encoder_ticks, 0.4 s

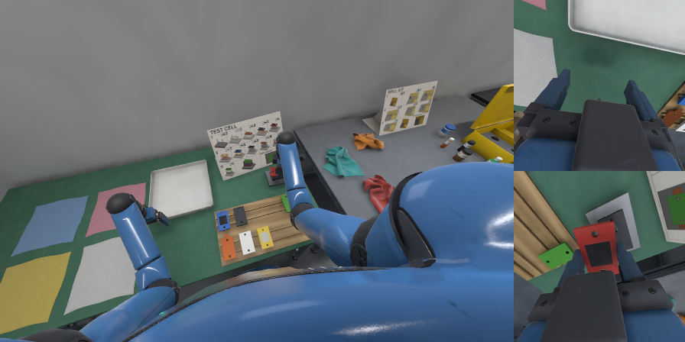R joints 9 23 86 0 -109 -81, 560 -290 930, 0 0 -100, 95 -31 0, 55. L joints 17 9 102 0 -111 -18, 465 336 907, 0 0 -100, -1 -100 0, 94. Torso joints 741. Base. Head -17 54. Camera 100 -22 1657, 55 -17 -81, -30 -95 0
2150,2306,3029,2051,806,1126,55,2247,2149,3208,2048,789,1843,94,741,0,0,2048,1851,2668

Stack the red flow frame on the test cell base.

2164,2374,2913,2046,855,965,52,2247,2149,3208,2048,789,1843,94,741,0,0,2048,1851,2668
